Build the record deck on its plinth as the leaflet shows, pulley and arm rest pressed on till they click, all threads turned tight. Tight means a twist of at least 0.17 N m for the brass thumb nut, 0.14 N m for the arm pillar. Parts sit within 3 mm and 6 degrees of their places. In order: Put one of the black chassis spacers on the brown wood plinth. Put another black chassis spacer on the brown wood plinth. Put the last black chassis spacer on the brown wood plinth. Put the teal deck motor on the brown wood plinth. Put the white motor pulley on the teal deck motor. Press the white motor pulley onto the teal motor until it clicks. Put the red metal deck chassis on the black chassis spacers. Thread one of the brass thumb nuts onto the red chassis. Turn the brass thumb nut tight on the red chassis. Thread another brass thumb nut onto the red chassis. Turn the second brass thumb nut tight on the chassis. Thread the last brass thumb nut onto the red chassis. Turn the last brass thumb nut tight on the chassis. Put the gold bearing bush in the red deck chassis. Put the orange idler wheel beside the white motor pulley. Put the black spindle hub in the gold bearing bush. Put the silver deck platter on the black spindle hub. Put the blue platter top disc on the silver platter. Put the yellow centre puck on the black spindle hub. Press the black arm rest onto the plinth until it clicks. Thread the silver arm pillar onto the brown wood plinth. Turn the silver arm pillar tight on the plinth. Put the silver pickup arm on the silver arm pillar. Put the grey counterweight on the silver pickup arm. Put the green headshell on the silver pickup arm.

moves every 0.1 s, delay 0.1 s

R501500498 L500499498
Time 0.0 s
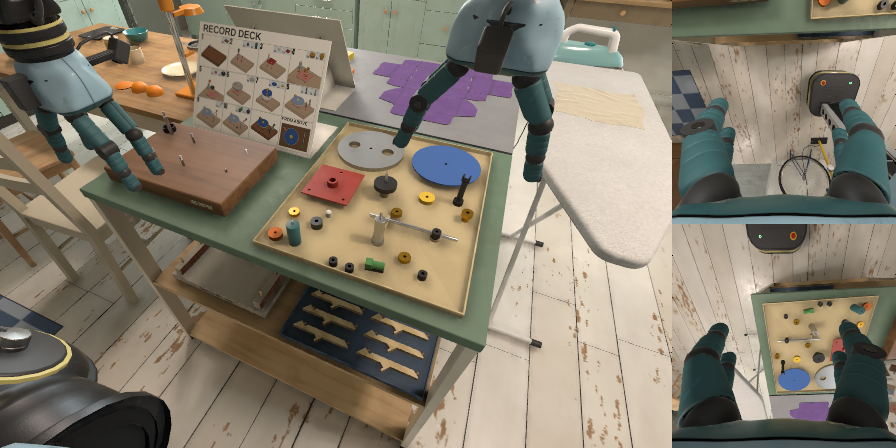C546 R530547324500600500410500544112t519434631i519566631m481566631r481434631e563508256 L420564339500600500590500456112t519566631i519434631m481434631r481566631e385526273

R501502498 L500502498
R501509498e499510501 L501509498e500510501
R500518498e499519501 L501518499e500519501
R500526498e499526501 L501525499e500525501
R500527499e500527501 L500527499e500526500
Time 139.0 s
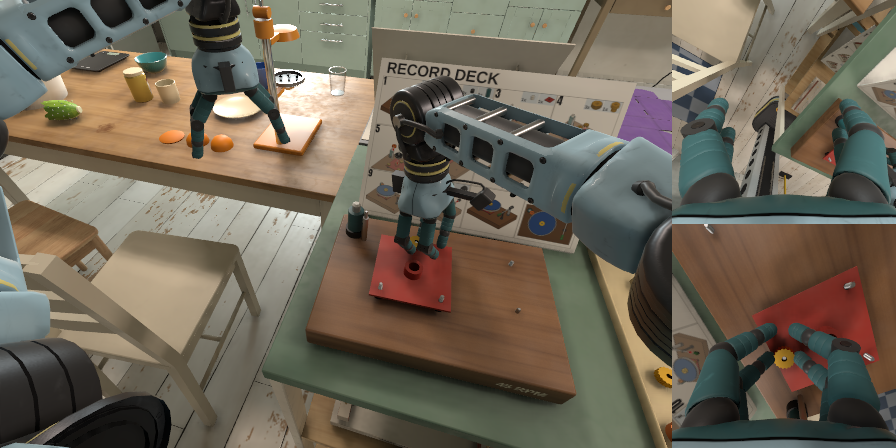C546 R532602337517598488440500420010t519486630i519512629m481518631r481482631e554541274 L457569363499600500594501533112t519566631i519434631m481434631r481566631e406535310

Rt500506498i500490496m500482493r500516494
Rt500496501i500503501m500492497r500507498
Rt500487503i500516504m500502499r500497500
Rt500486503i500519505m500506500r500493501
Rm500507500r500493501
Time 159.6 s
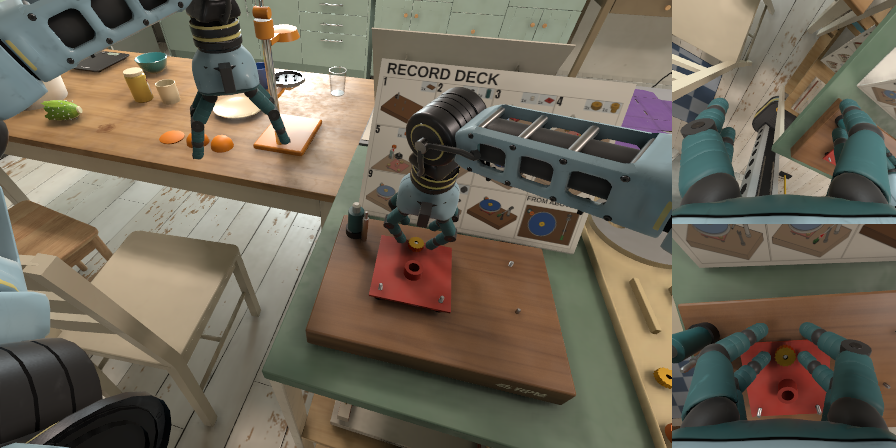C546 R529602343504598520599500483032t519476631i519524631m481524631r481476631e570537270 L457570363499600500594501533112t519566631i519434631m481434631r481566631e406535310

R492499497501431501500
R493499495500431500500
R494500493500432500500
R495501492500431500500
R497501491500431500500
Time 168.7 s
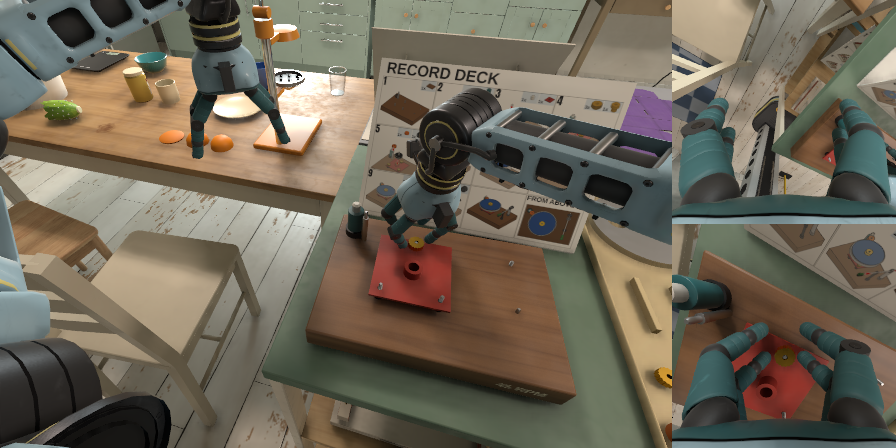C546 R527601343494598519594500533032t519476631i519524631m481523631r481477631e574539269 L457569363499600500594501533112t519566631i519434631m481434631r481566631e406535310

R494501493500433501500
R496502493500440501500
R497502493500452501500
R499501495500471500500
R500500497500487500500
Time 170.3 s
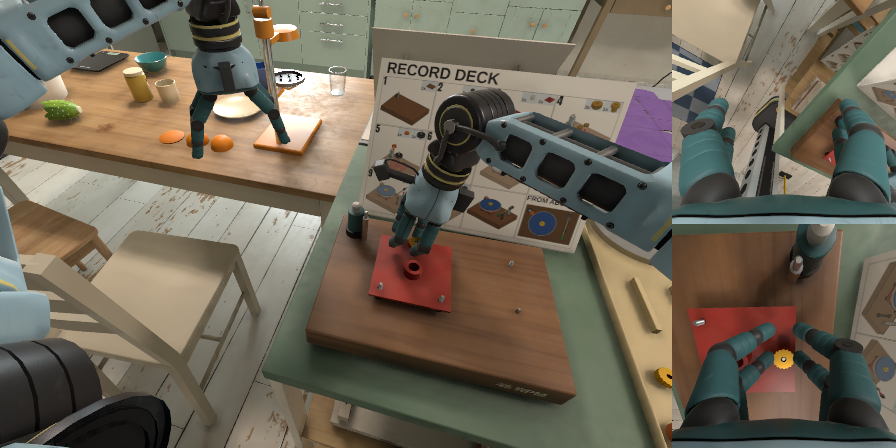C546 R524602340480598505525500597017t519484631i519517631m481517631r481481631e574546271 L457569363499600500594501533112t519566631i519434631m481434631r481566631e406535310

Rt500512494i500481490m500474487r500526487
Rt500505497i500491495m500476488r500524489
R501499499501506500500t500499500i500500501m500484493r500515494
R501499500501518500500t500492503i500510504m500494498r500505498
R502499502500533500500t500492503i500512504m500496499r500503499e503491497
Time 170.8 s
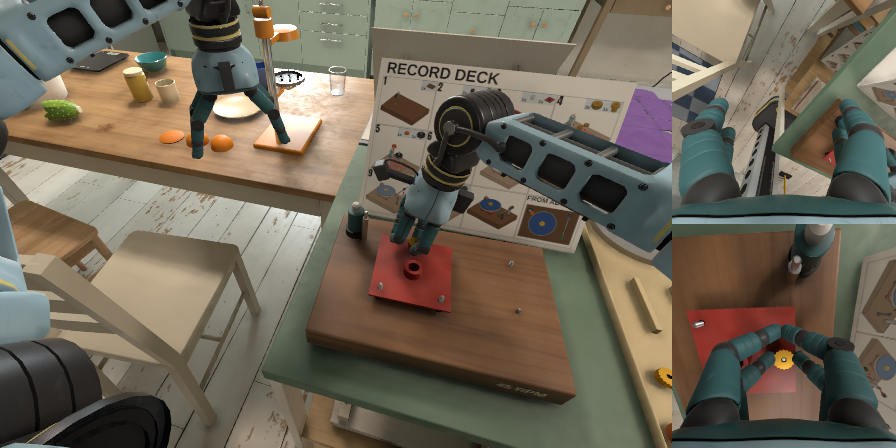C546 R524602340480598505526500596000t519491627i519504626m481516631r481483631e574546271 L457569363499600500594501533112t519566631i519434631m481434631r481566631e406535310

R504499503500546500500t500496502i500507502m500492497r500507498
R506499503500554500500t500505498i500493497m500482493r500516494
R507499502500558500500t500514494i500480490m500472486r500525488
R507499501501554500500t500515493i500478488m500469484r500529485
R505499501501546500500t500509496i500487493m500471485r500527487
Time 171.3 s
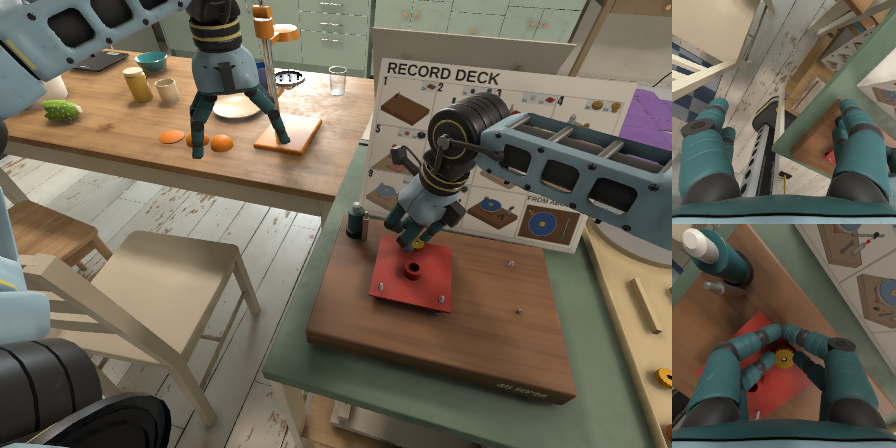C546 R526603342488598517582500557000t519491627i519505626m481517631r481483630e575541269 L457570363499600500594501533112t519566631i519434631m481434631r481566631e406535310

R504499500501533500500t500502499i500497498m500479490r500519492
R502499500500518500500t500495502i500506503m500489496r500509497
R501499499500507500500t500491503i500513504m500495498r500502499
Ri500511504
Rt500501500i500500499m500486495r500511496
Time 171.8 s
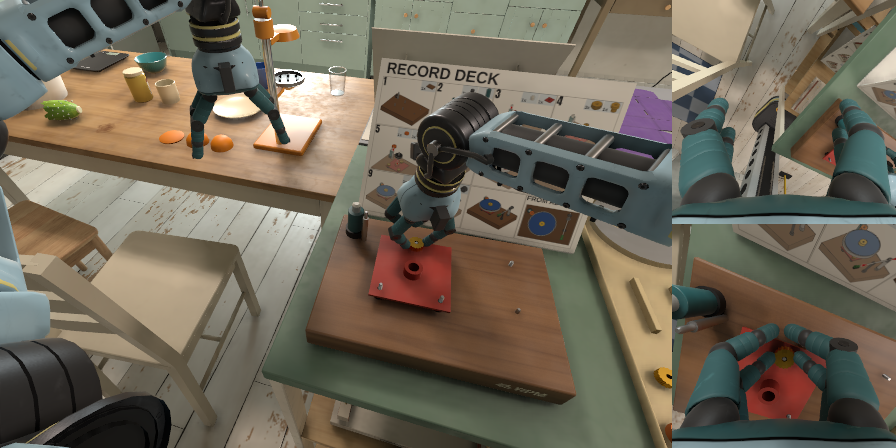C546 R528603343497598521599500515004t519488629i519508627m481518631r481482630e574539269 L457570363499600500594501533112t519566631i519434631m481434631r481566631e406535310

Rt500511496i500485494m500476490r500522491
Rt500516492i500476487m500468483r500530485
Rt500513494i500481490
R501499498500505500500t500505498i500492496m500474487r500524489
R502499498500513500500t500498501i500502501m500483493r500514495
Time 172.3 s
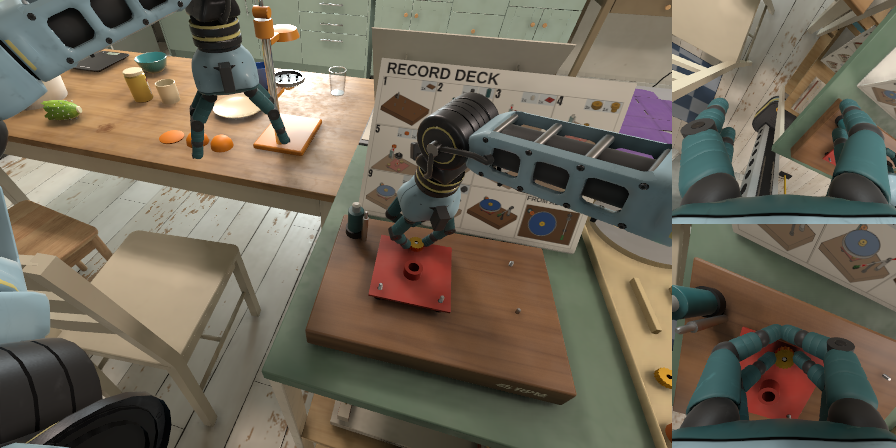C546 R528603343497598521599500515000t519492627i519503625m481517631r481483630e574539269 L457569363499600500594501533112t519566631i519434631m481434631r481566631e406535310

R503499498500522500500t500492503i500511504m500493498r500505499
R504499498500530500500t500491503i500513504m500495498r500503499
R504499497500532500500t500495502i500507503m500491497r500507498
R504499496500529500500t500506497i500492496m500480492r500517493
R503499497501521500500t500515493i500479489m500471485r500527487
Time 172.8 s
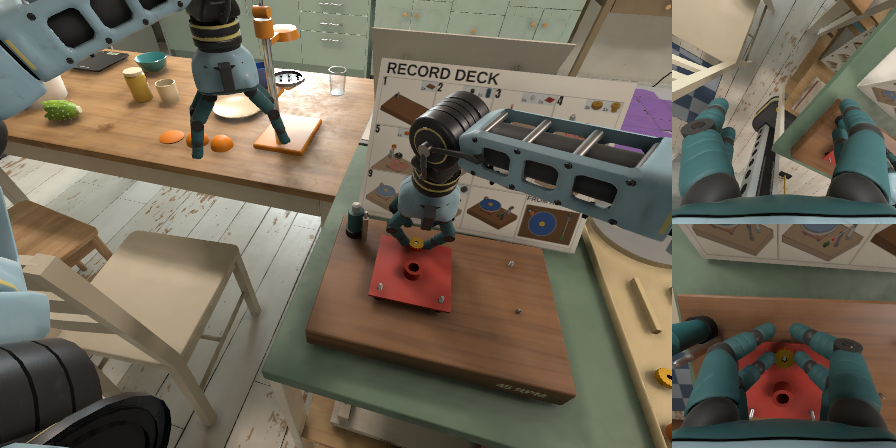C546 R530602343505598520597500477013t519484630i519513629m481518631r481482631e571537270 L457569363499600500594501533112t519566631i519434631m481434631r481566631e406535310

R502499498500512500500t500515493i500478488m500469483r500529485
Rt500509496i500486493
Rt500502500i500496499m500477490r500520491
Rt500496502i500505503m500487495r500511496
Rt500491504i500513505m500496499r500502500
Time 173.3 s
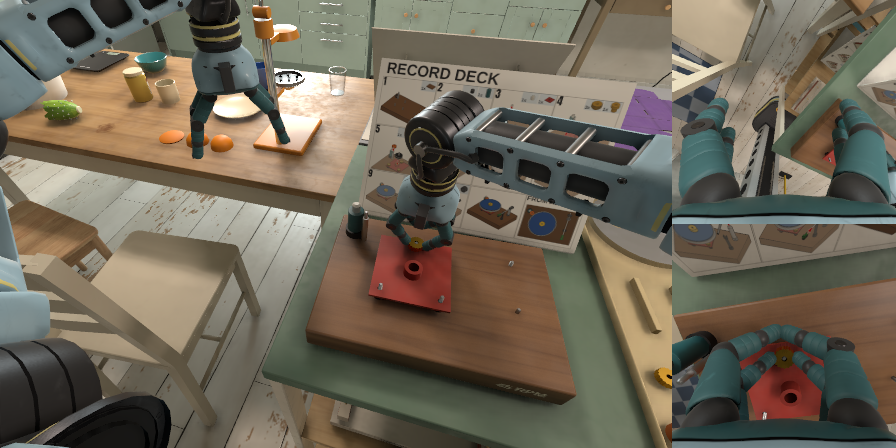C546 R530603343508598519593500463000t519491627i519504625m481517631r481483630e570537270 L457569363499600500594501533112t519566631i519434631m481434631r481566631e406535310

Rt500491503i500513504m500497499r500501499
Rt500490502i500514503m500501499r500497500
Rt500489501i500514502m500507500r500493500
Rt500491501i500512502m500508500r500492501
Rm500507500
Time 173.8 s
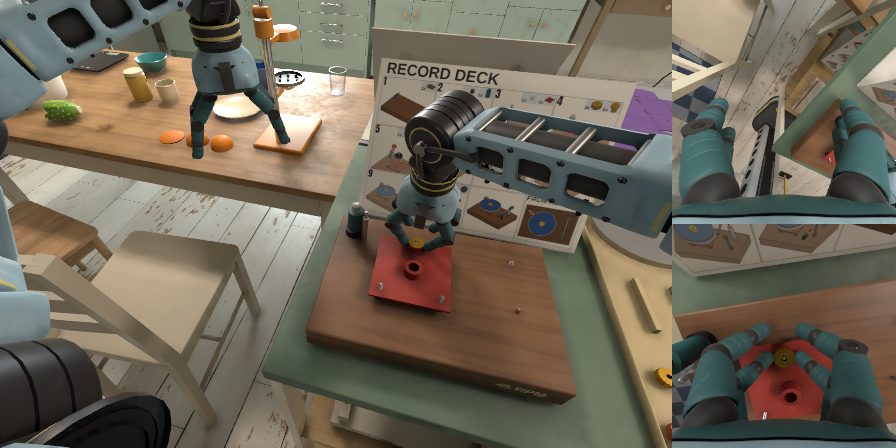C546 R530602343508598519593500463025t519478631i519520630m481520631r481480631e570537270 L457569363499600500594501533112t519566631i519434631m481434631r481566631e406535310

Rm500504500
Ri500501500
hold
R500494499
R500484499
R503479496
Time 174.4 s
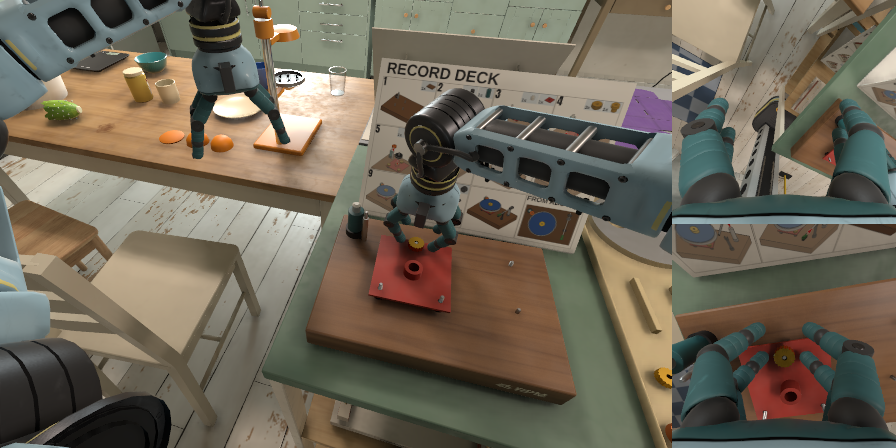C546 R530601343508598519593500463038t519473631i519527631m481526631r481474632e570537270 L457570363499600500594501533112t519566631i519434631m481434631r481566631e406535310

R510482492
R521488484501503500500
R534492476501509500500e531484482
R546494467501515500500
R556495460501520499500
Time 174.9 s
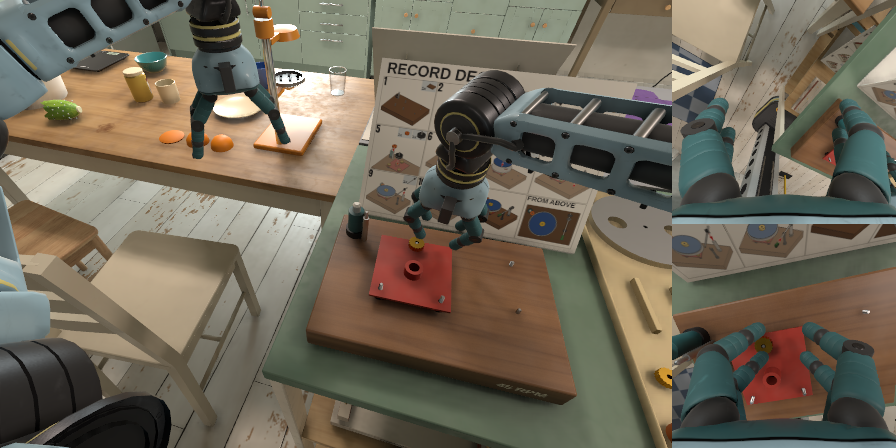C546 R537595339509598520591500459038t519473631i519527631m481526631r481474632e577531266 L457570363500600500594501533112t519566631i519434631m481434631r481566631e406535310

R562496456501522499500
R564497455501522499500
R565497455500522499500
R565498456500523498500e534494456
R565499456500525498500e530496455
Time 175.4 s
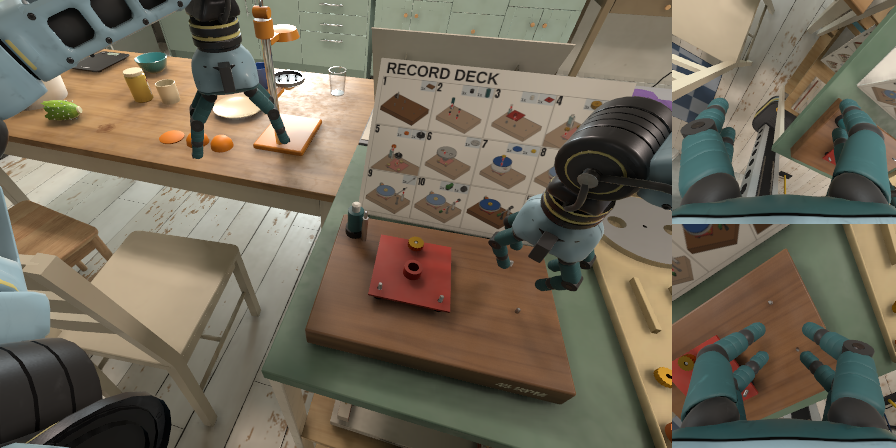C546 R567593319517597519571501430038t519473631i519527631m481527631r481474632e598525248 L457569363500600500594501533112t519566631i519434631m481434631r481566631e406535310

R565500457500527497500e527500455
R566501457500528497500e524504456
R566502457500530497500e520507457
R566502457500532497500e519514459
R565502456500534496500e517519462
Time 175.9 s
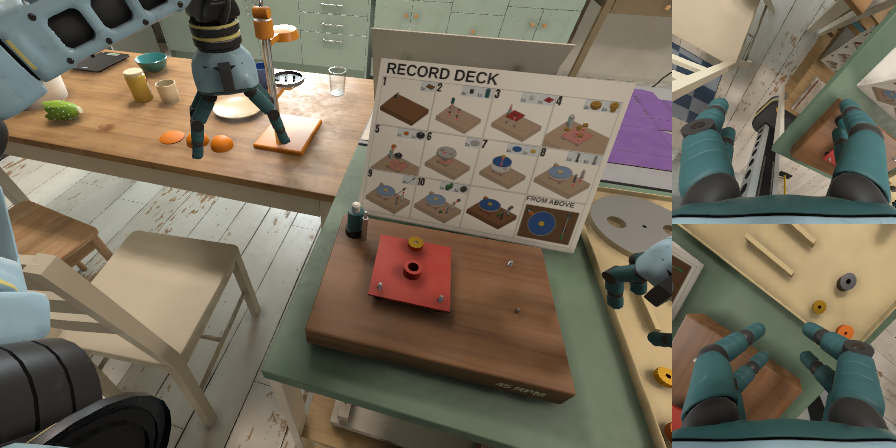C546 R597594300526596511535501407038t519473631i519527631m481527631r481474632e611525227 L457569363499600500594501533112t519566631i519434631m481434631r481566631e405535310

R565502456499535496500e516525464
R564502455499537496500e512524468
R564500454498540495500
R563499453498542495500
R563499453497544495500
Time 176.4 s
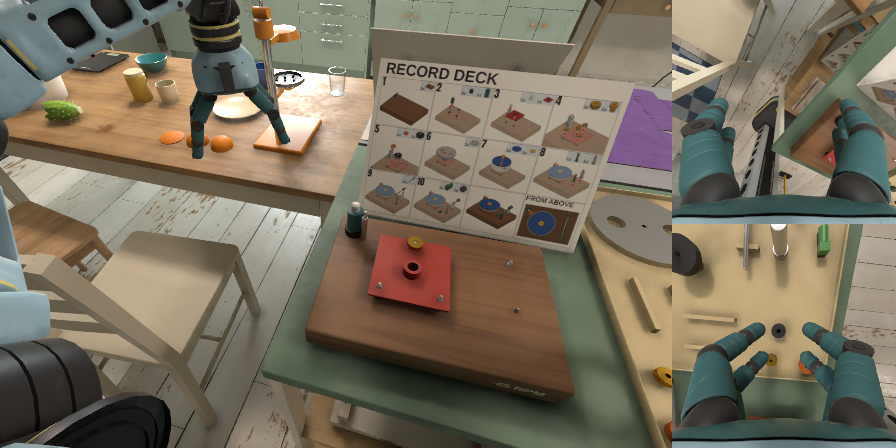C546 R623594283532595496485501401038t519473631i519527631m481527631r481474632e618535209 L457569363499600500594501533112t519566631i519434631m481434631r481566631e405535310

R564502455497545495500
R567507462496546495500
R570513472496545496500e500500526
R570520484496540496500e499504543
R565525495496531496500e496513556
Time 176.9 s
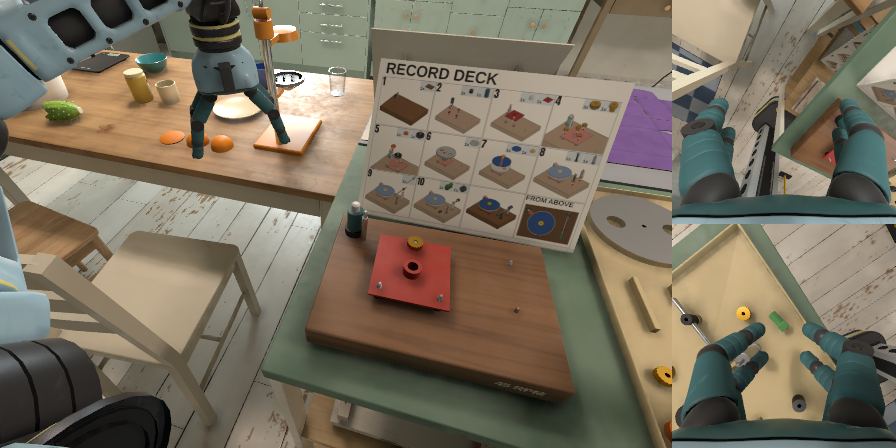C546 R657597264523592469421499439038t519473631i519527631m481527631r481474632e619539208 L457569363499600500594501533112t519566631i519434631m481434631r481566631e405535311

R552528502498520497500
R536527504499510497500
R521520504
R510511502
hold
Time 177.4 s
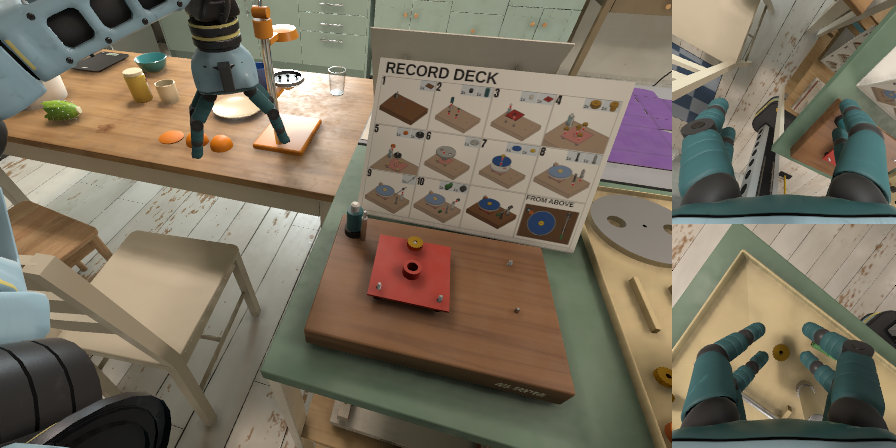C546 R675608265516591461408499460038t519473631i519527631m481527631r481474632e616546228 L457569363499600500594501533112t519566631i519434631m481434631r481566631e405535310

hold
hold
hold
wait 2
R498499499
hold
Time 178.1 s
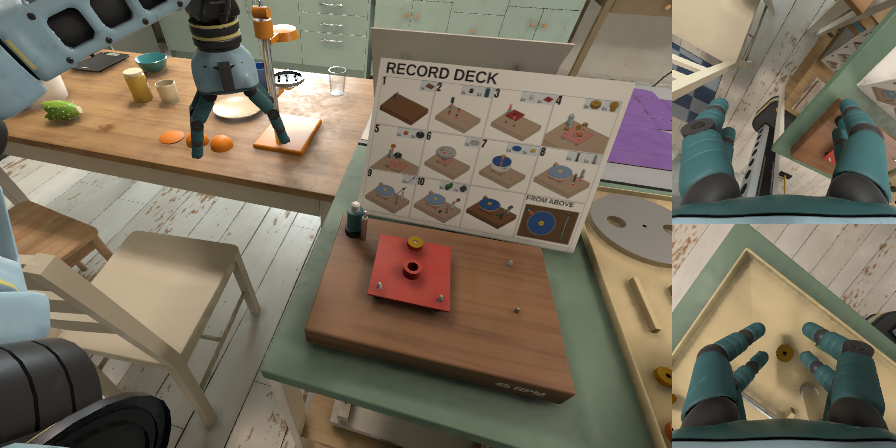C546 R676609265517591461409500460038t519473631i519527631m481527631r481474632e616547230 L457569363499600500594501533112t519566631i519434631m481434631r481566631e405535310

hold
hold
R499507498
R499515498
R499519498
R499516499
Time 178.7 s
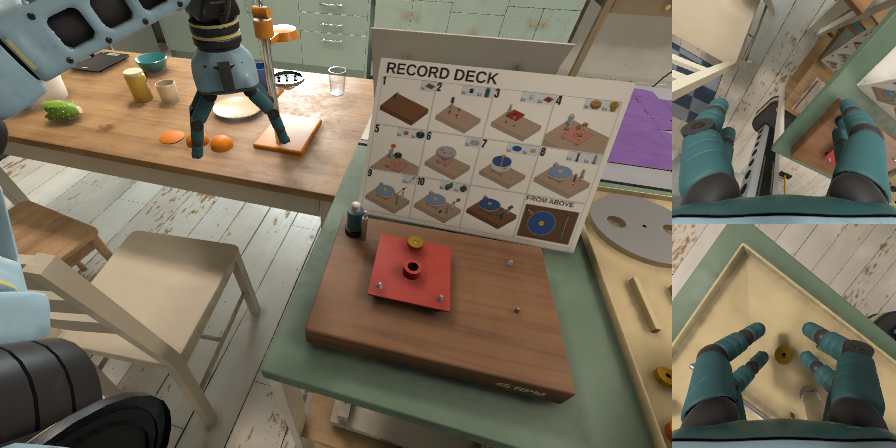C546 R676612265517591461408500460038t519473631i519527631m481527631r481474632e616548230 L457569363499600500594501533112t519566631i519434631m481434631r481566631e405535310

R499510499
hold
hold
hold
Rt500505500i500494500m500494500r500506500
Ri500490500m500490500
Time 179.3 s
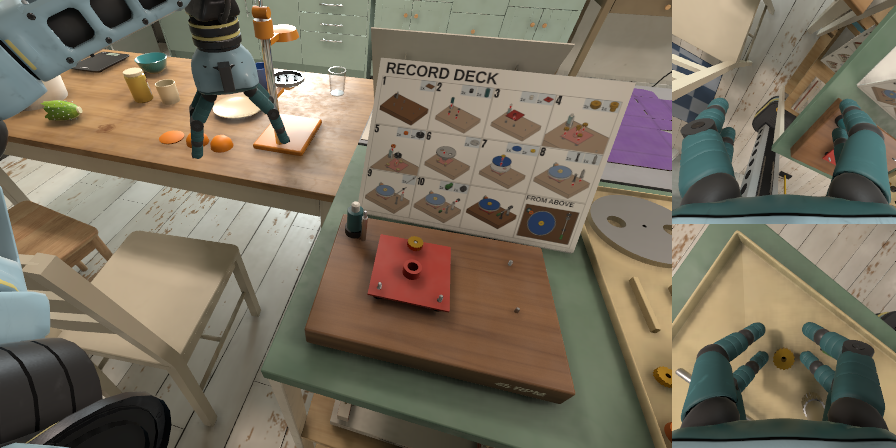C546 R676616265517591461408500460037t519473631i519527631m481526631r481474632e616550230 L457569363499600500594501533112t519566631i519434631m481434631r481566631e405535310

Rt500506500i500495500m500495500r500506500
Rt500506500i500495500m500495500r500506500
Rt500503500i500499500m500499500r500502500
Rt500504498i500492498m500492498r500508497
Rt500508497i500485495m500485495r500515494
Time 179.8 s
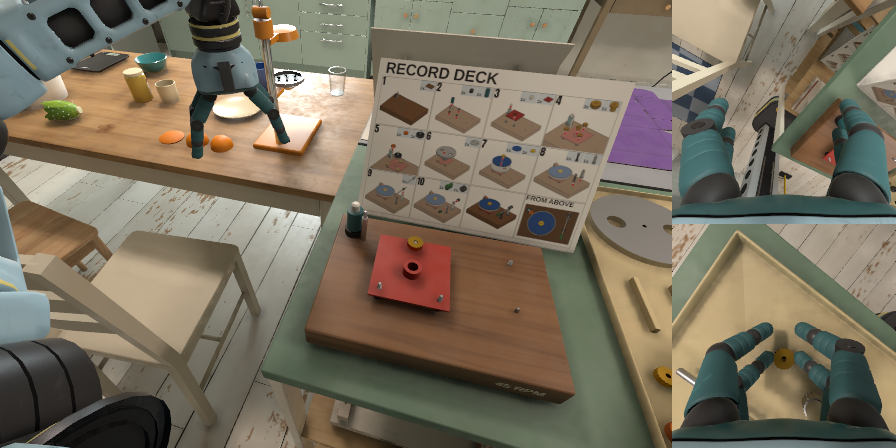C546 R676616265517591461408500460021t519481631i519519631m481519631r481481632e616550230 L457569363499600500594501533112t519566631i519434631m481434631r481566631e405535310

Rt500511495i500481492m500480492r500520491
Ri500486494r500519492
Rt500503499i500495498m500483493r500516494
R499497499t500493504i500513505m500499500r500500501
R499488499
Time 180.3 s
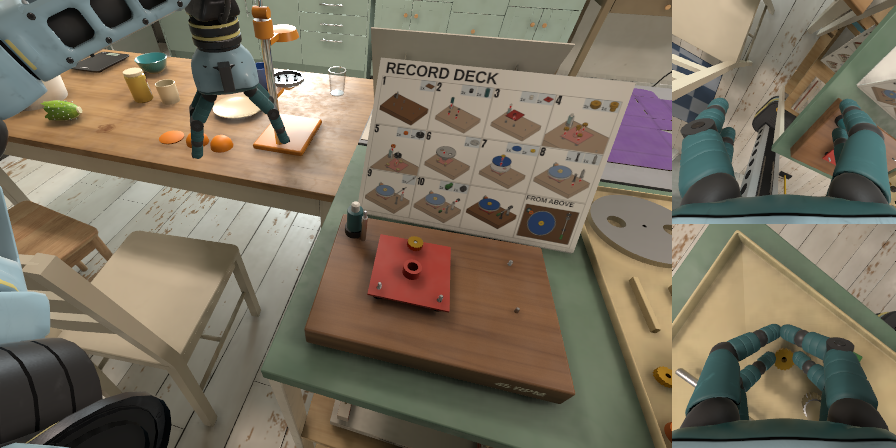C546 R676616265517591461408500460000t519490628i519504626m481517631r481483630e616550230 L457569363499600500594501533112t519566631i519434631m481434631r481566631e405535310

R499478499r500501501
R499471499i500505502m500498500r500503500
R498470499
R498479499i500501501m500497500r500504499
Rr500504499
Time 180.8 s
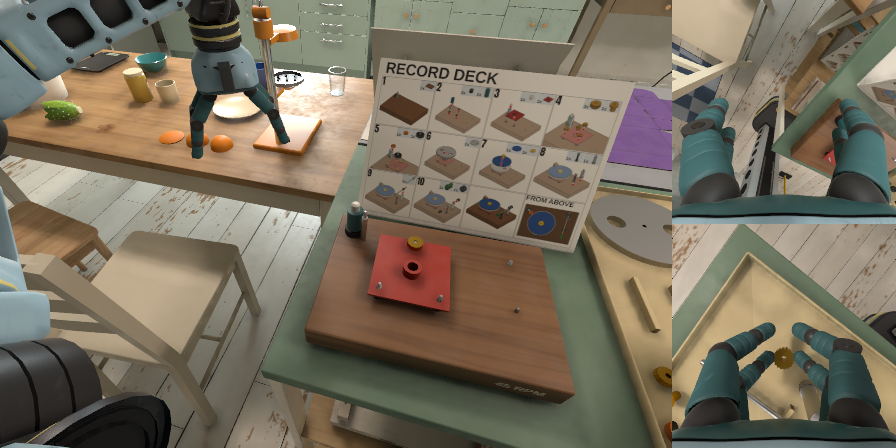C546 R676606265518591462409501460016t519484631i519516631m481518632r481481632e616546229 L457569363499600500594501533112t519566631i519434631m481434631r481566631e405535310

Rm500496499r500504499
Rr500505499
Rr500505498
R498498498m500495498
R493492497500496500500r500505498
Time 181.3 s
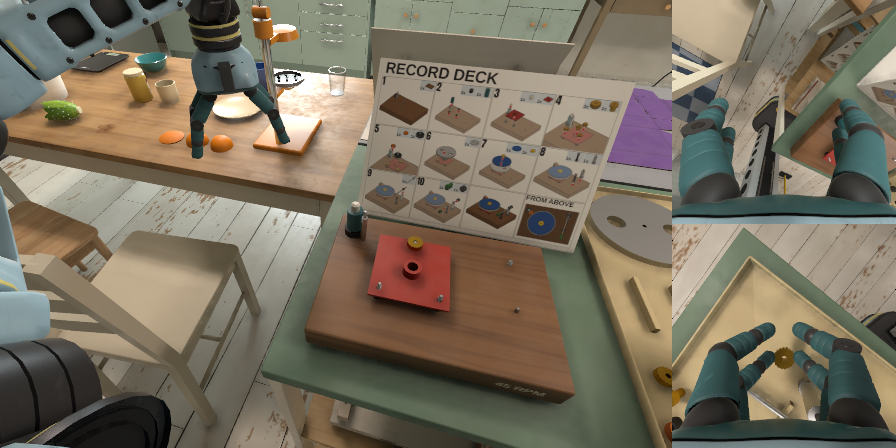C546 R676605265517591461408500460017t519484631i519517631m481518632r481482632e616546229 L457569363499600500594501533112t519566631i519434631m481434631r481566631e405535310

R485485495500490500500r500505498
R472482493500476501500m500494498
R461482492500463501500r500506498
R451484494500451501500
R444486497500443501500
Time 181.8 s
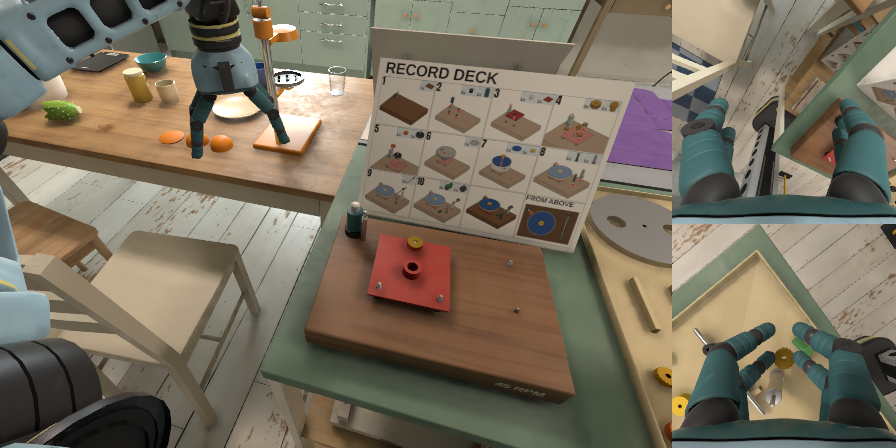C546 R666599263529590469427500432017t519484631i519516631m481518631r481482631e619541213 L457569363499600500594501533112t519566631i519434631m481434631r481566631e405535310

R440489504500439501500m500493498
R440492510500437501500
R442495515499437501500r500507498
R445496519499437501500
R445498522500437501500m500492498
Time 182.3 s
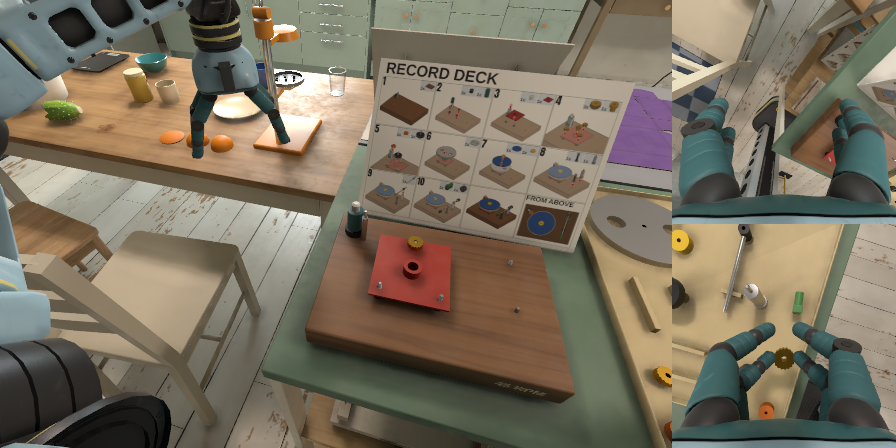C546 R642595267543590502505500400017t519484631i519516631m481518631r481482631e618548189 L457569363499600500594501533112t519566631i519434631m481434631r481566631e406535311

R445500524500436501500m500492497
R444500524500436501500
R443500525500436501500r500508498
R440501525500436501500
R437501525501436501500m500492497
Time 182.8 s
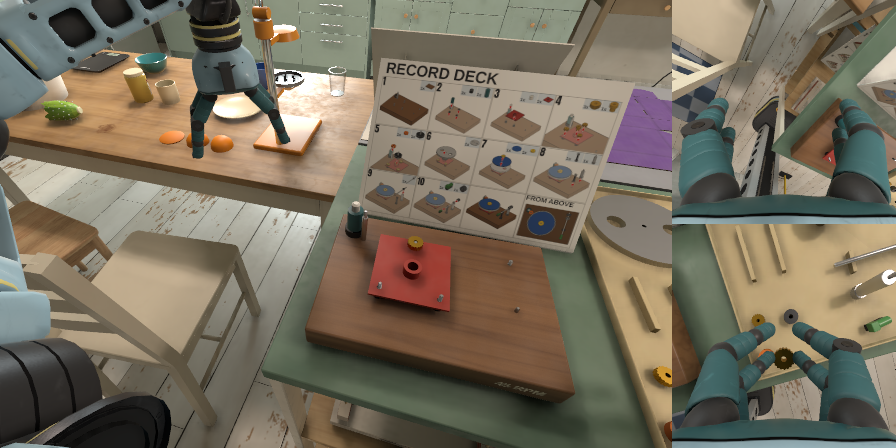C546 R614594280518591538591499459017t519484631i519516631m481517631r481482632e617552183 L457569363499600500594501533112t519566631i519434631m481434631r481566631e406535311

R433500525501437502500r500509497e506483525
R429499526501438502500e507474539
R427498527500441502500m500491498
R425498528501445501500
R424498529501450502500r500509497
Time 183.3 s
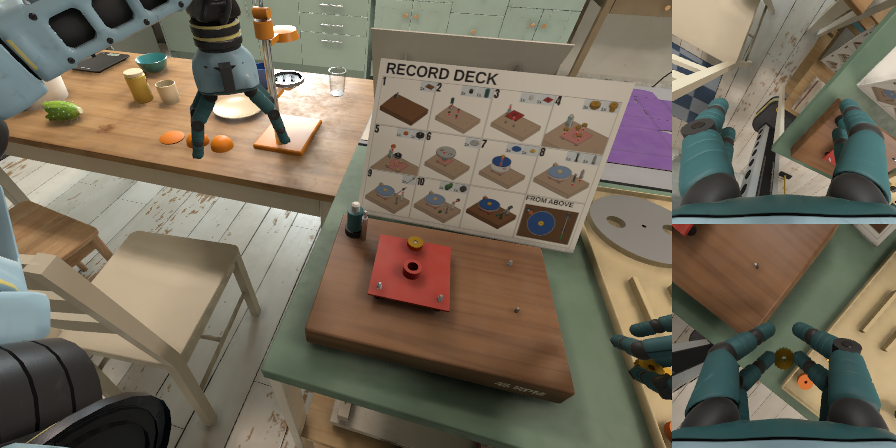C546 R585595290483591537590499543017t519484631i519516631m481518631r481482631e619543197 L457569363499600500594501533112t519566631i519434631m481434631r481566631e405535311

R423498530501455502500m500491497e489478576
R423497531500460502500r500510497e482483578
R423497531501463501500m500490497e473488579
R423497532501466501500r500510496e466496577
R423498533501469502500m500490496e458501574
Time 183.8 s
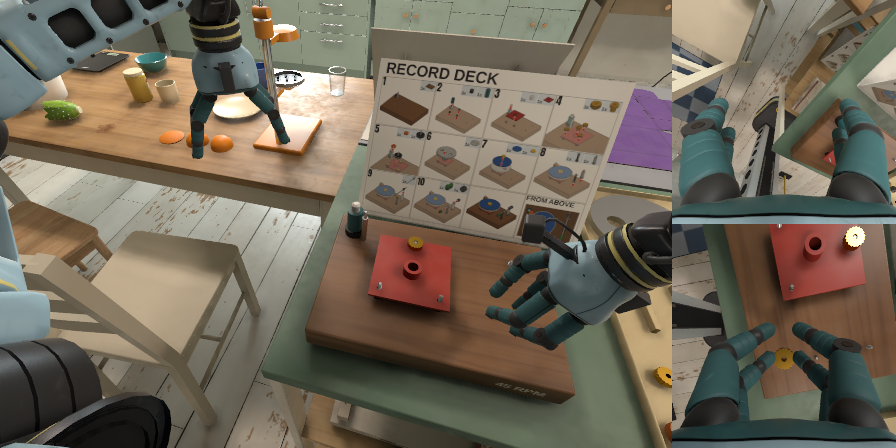C546 R547594304462591514536500593017t519484631i519516631m481517632r481483631e613533230 L457569363499600500594501533112t519566631i519434631m481434631r481566631e405535310

R426499532501477502500e453504566
R430500530501486502500e452504555
R442502524r500510496
R456505517
R473506510m500489496r500511496
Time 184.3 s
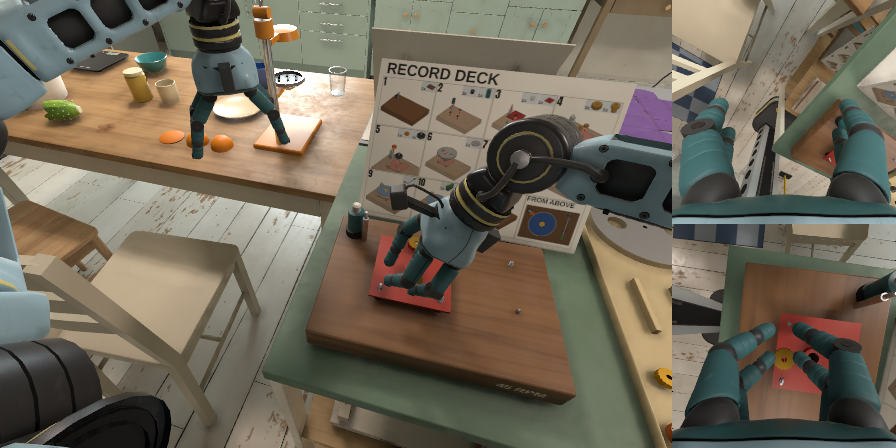C546 R517594317458591503510501600017t519484631i519516631m481518631r481483631e593534257 L457570363499600500594501533112t519566631i519434631m481434631r481566631e406535310

hold
Rr500511497
hold
hold
hold
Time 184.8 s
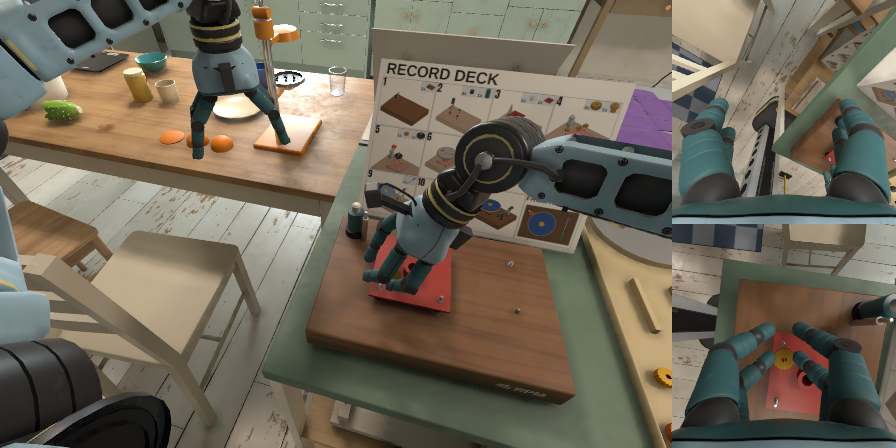C546 R512596319458591504510500599017t519484631i519516631m481517631r481483631e588535262 L457570363499600500594501533112t519566631i519434631m481434631r481566631e406535310

Rm500488496
hold
R501500499r500512496
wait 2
R501499498
hold
Rm500487496
Rr500513496
R498500499
R492503499501500499500r500513495
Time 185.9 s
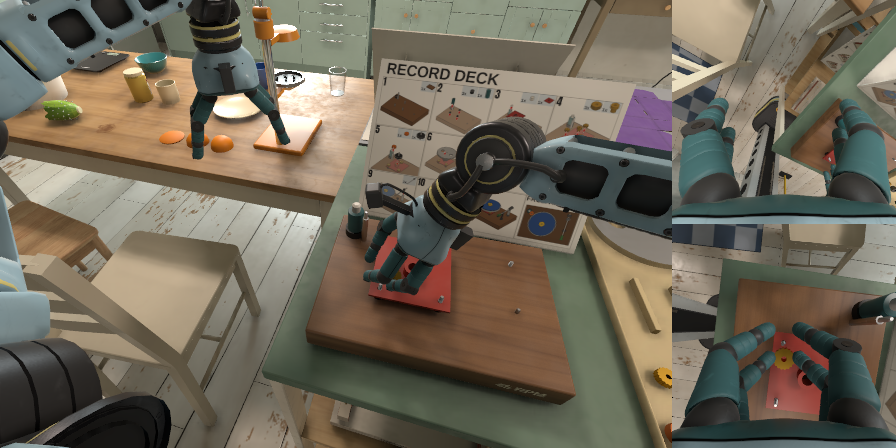C546 R512596319458590504510500599017t519484631i519516631m481517631r481483631e588535262 L457570363499600500594501533112t519566631i519434631m481434631r481566631e406535310

R487506499m500487495
R490508499
R495509498500500499500
R499510498r500513495
R500509498
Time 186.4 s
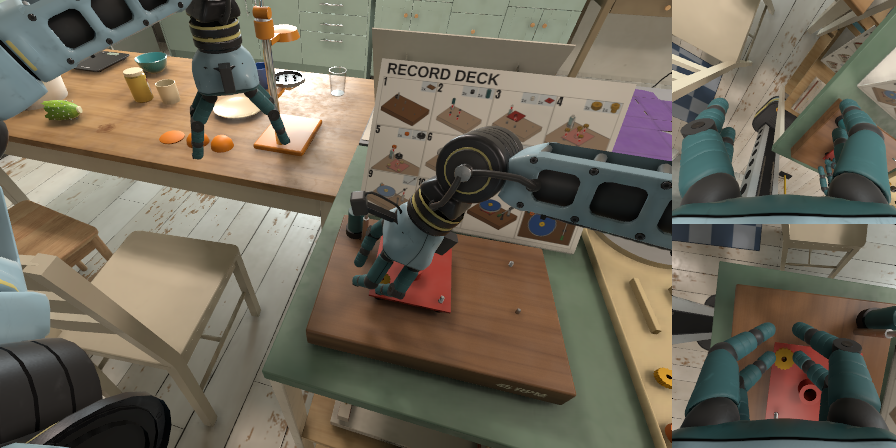C546 R508599319459591504510500599017t519484631i519516631m481517631r481483631e586536263 L457570363499600500594501533112t519566631i519434631m481434631r481566631e406535310

Rm500486495
hold
hold
R501500500500514501500m500486494
R502499502500528501500e502481492
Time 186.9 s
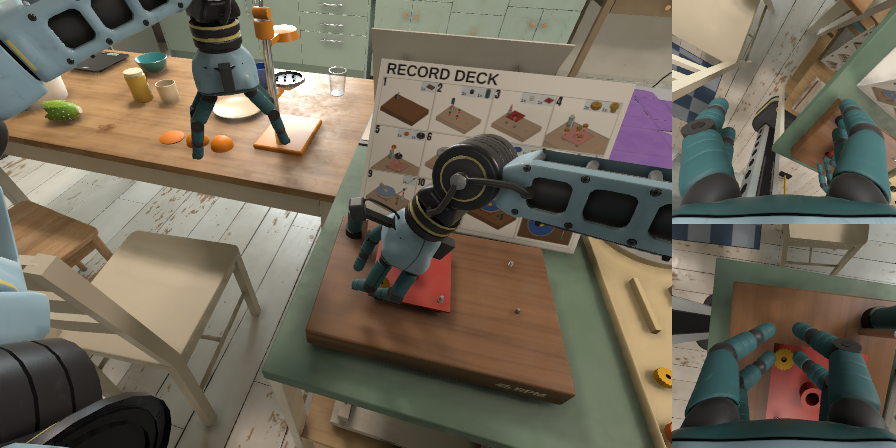C546 R508601319459591505511500599017t519484631i519516631m481517631r481483631e585537264 L457570363499600500594501533112t519566631i519434631m481434631r481566631e406535310

R503498503500545501500r500514495
R504498503501555501500
R504498502501561501500e465444488
R505498502500563500500e448443488
R506498501500564500500
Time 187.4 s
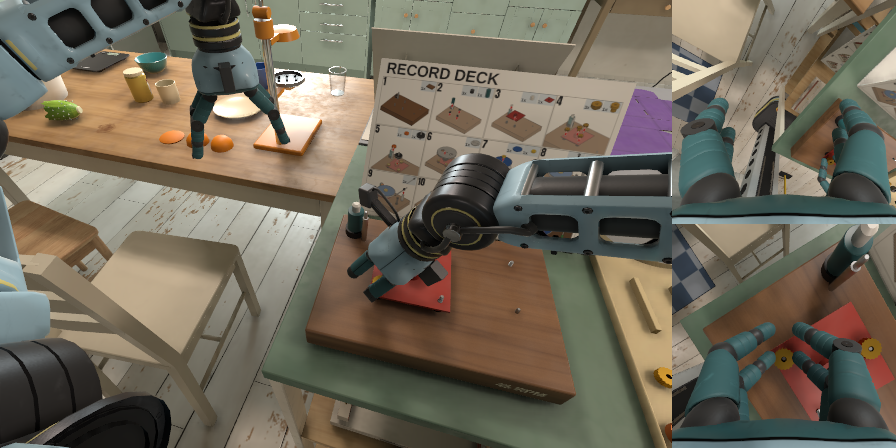C546 R510601322473591533577500564017t519484631i519516631m481517631r481483631e580521260 L457569363499600500594501533112t519566631i519434631m481434631r481566631e406535310

R506498500500565500500r500514494
R507498499501564500500e445484498
R506498498500564499500m500485495e465506510
R506498497500564499500e483524521
R505498496500565500500e492536528
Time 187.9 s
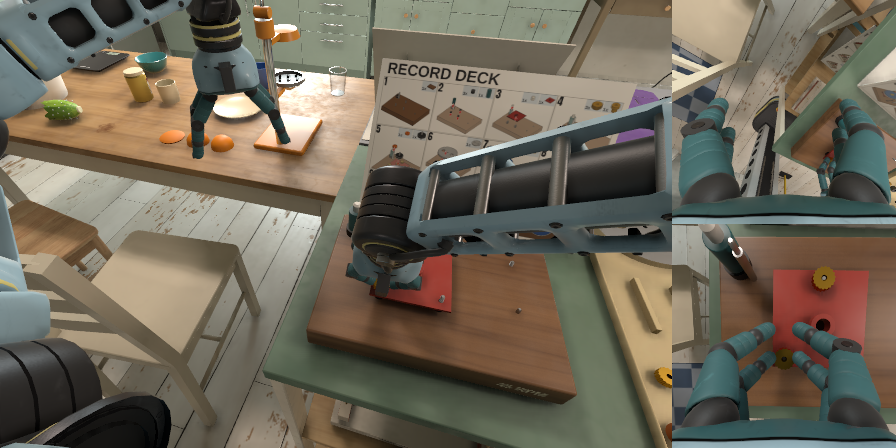C546 R514601322513591540595500469017t519484631i519516631m481517631r481483631e556507257 L457569363499600500594501533112t519566631i519434631m481434631r481566631e406535310

R504499494501565500500r500515495e494543530
R503499494500563500500e492545527
R502500493500555499500m500484494r500514495e491542522
R501500494499545499500e491534515
R501500495499528500500m500483493e493521509
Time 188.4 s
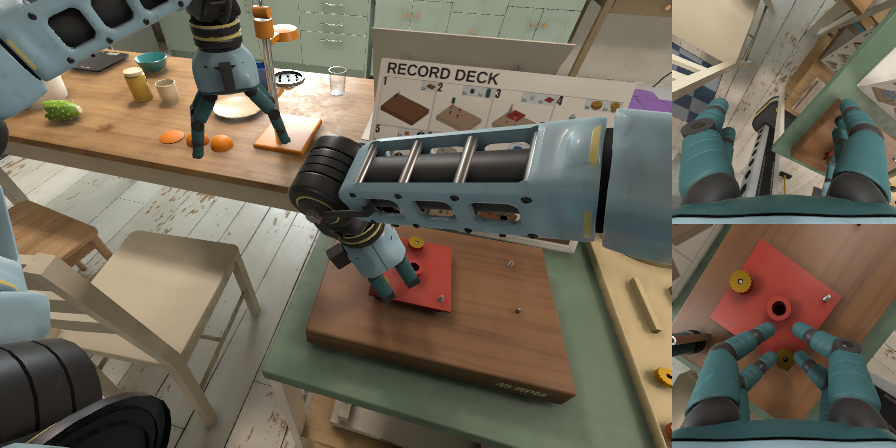C546 R516600320539591516537501407017t519484631i519516631m481518632r481484631e552524268 L457569363499600500594501533112t519566631i519434631m481434631r481566631e406535310

Rr500513495e496510504
R500500497500504500500m500482493
Rr500513495
Rm500482493r500513495
Rt500494500i500506500m500488494r500507496
Rt500493500i500507500m500491494r500504496
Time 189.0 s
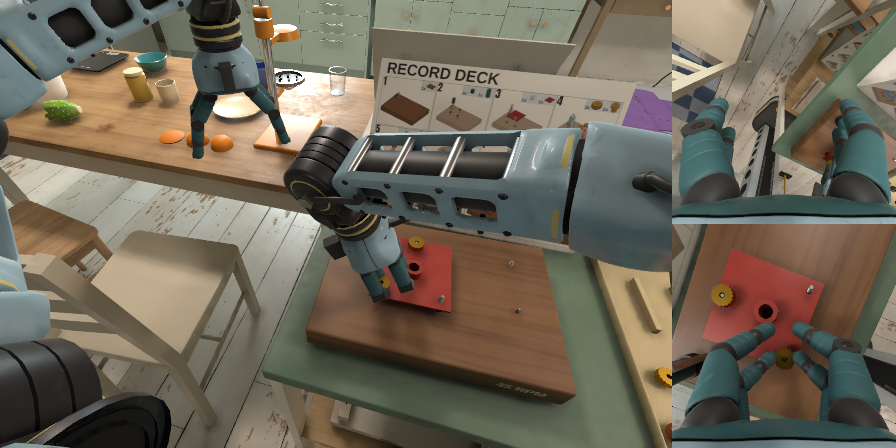C546 R516601319542591506513500401017t519484631i519516631m481518632r481484631e551529270 L457569363499600500594501533112t519566631i519434631m481434631r481566631e406535310

Rt500494500m500492494r500503497
Ri500504500m500493495r500503497
R499499499m500494497r500502499
Rm500495498r500501499
R499499499500498501500m500496499r500500499
R498498500499486504500m500497499r500499500
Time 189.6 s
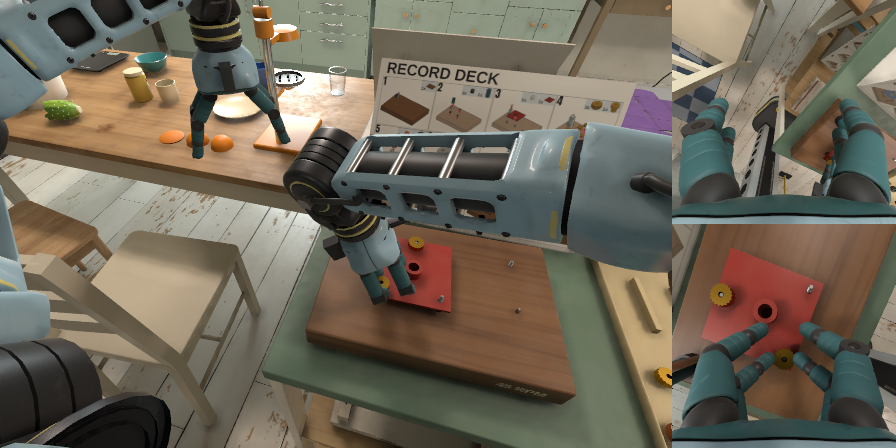C546 R516601319542590506513500401031t519476631i519524631m481518629r481482629e551529270 L457569363499600500594501533112t519566631i519434631m481434631r481566631e406535310

R497498501498472509500m500498500r500498501
R496498500494457513500m500499500r500498501
R496498499491446515500m500500501r500497502
R495498496488439515500m500501501r500497502
R496499495485437514500m500505501r500497501
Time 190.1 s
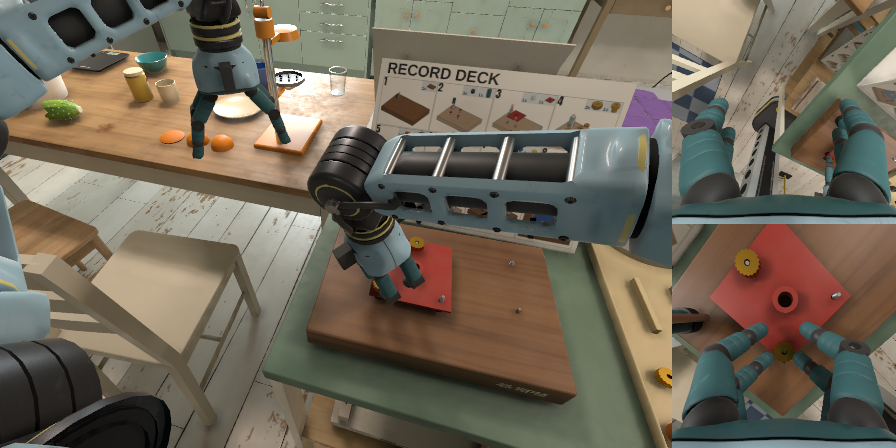C546 R514601320524596515558498419032t519476631i519524631m481518629r481479630e562528269 L457569363500600500594501533112t519566631i519434631m481434631r481566631e406535310

R498500493483437510500m500505501
R500501492481437507500
R503502492481437502500
R505503493481438499500
R506503494483446496500
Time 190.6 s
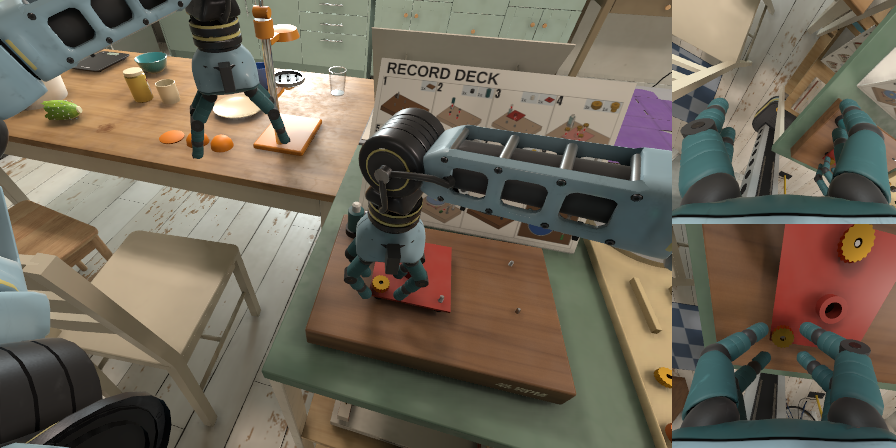C546 R512601317501600501600499495032t519476631i519524631m481523631r481476631e571537270 L457569363499600500594501533112t519566631i519434631m481434631r481566631e406535310

R506503495487456495500
R504501496492473497500
R502500498
hold
hold
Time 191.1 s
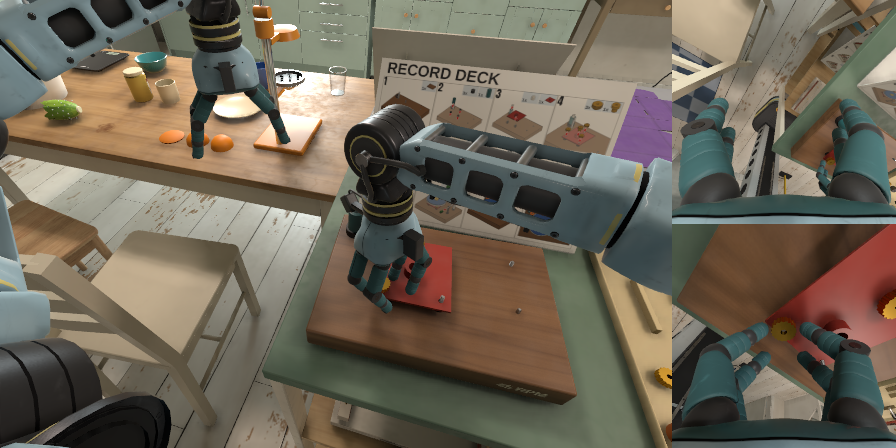C546 R515602315512598483579501561032t519476631i519524631m481523631r481476631e565541272 L457569363499600500594501533112t519566631i519434631m481434631r481566631e406535310

R501500498501500499500
hold
hold
Rt500505500i500494500m500496500r500505500
R500499499
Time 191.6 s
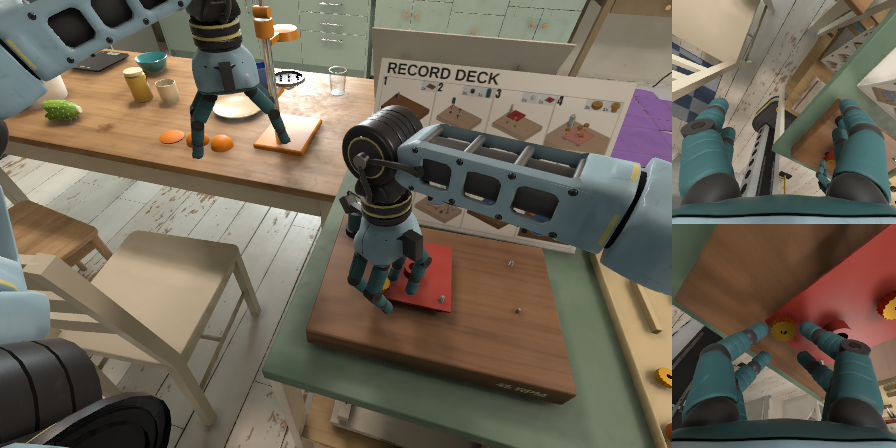C546 R515602315513598484579500561032t519476631i519524631m481523631r481476631e564541272 L457569363499600500594501533112t519566631i519434631m481434631r481566631e406535310

Rt500505500i500494500m500496500r500505500
Rt500505500i500494500m500496500r500505500
Rt500500499i500499500m500496500r500505500
Rm500496500
Rt500505499i500493498m500497499r500504499
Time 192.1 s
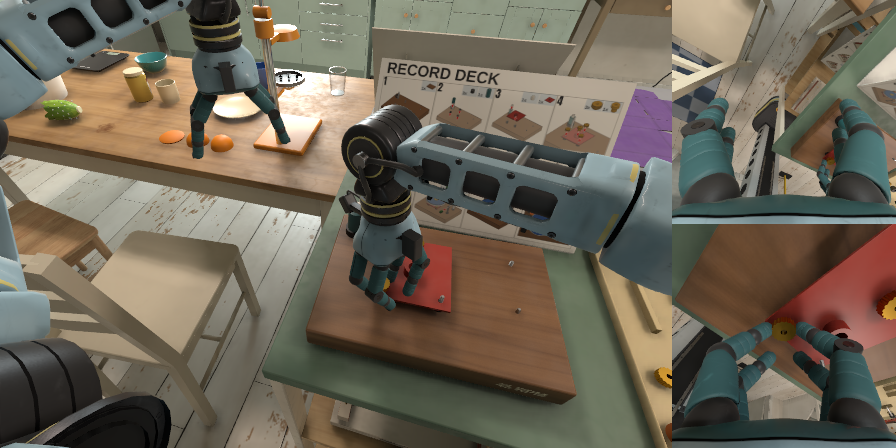C546 R515602315513598484579500561022t519481631i519519632m481518631r481483631e564541272 L457569363499600500594501533112t519566631i519434631m481434631r481566631e406535310

Rt500510498i500485495m500490497r500510496
Rt500515495i500479491m500484493r500516492
Ri500479491r500514493
R501500499500502500500t500514495i500478491r500510496
R499499498500514500500m500493497r500507497
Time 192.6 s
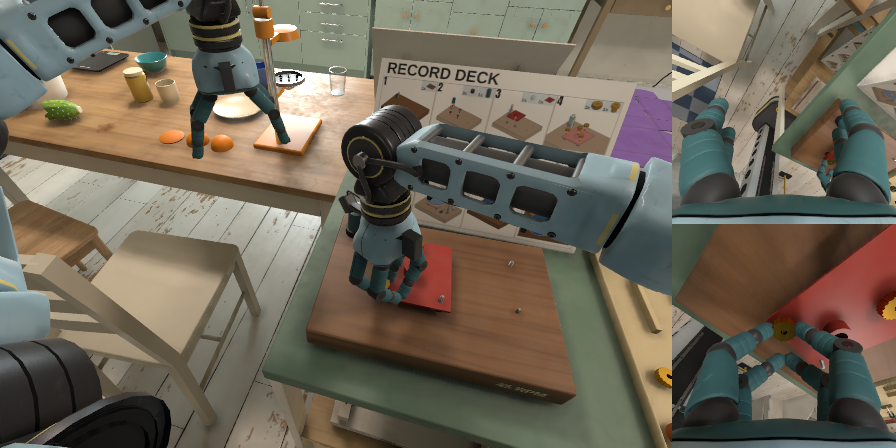C546 R515602315513598484579500561018t519483631i519517631m481507627r481495627e564541272 L457569363499600500594501533112t519566631i519434631m481434631r481566631e406535310

R497499497500529500500i500479491
R495499497500546501500
R493499497500558501500
R492499498500565500500t500513496i500480492m500494498r500505498e511496496
R492499500500568500500t500512496
